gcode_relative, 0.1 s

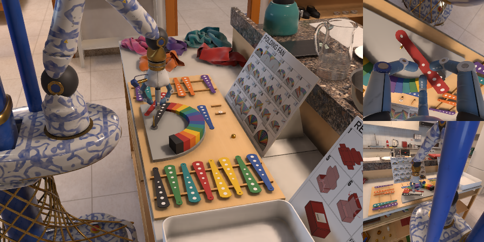R 366 64 880, -4 3 -100, 8 100 2, 26, tips 0 -21 132, 20 10 132, -17 8 132. Base. Camera 216 -1170 1573, 16 84 -52, 98 -20 -2

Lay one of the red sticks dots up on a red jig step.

G91 G1 X6.3 Y0.8 Z-1.2 A0.0 B0.0 C0.0 S10.9
